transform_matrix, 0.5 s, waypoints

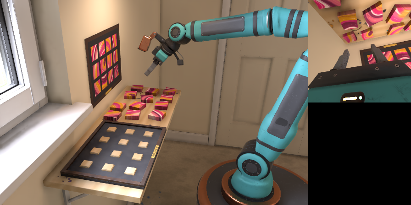R 531 -233 964, 60 -13 -79, 21 98 1, 66. Camera 495 991 1372, 1 -91 -42, -100 -1 0
matrix: -0.769 0.212 0.603 0.531 0.171 0.977 -0.126 -0.233 -0.616 0.006 -0.787 0.964; gripper: 0.066

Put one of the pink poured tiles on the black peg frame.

matrix: -0.571 0.307 0.761 0.514 0.183 0.952 -0.246 -0.249 -0.800 -0.001 -0.600 0.891
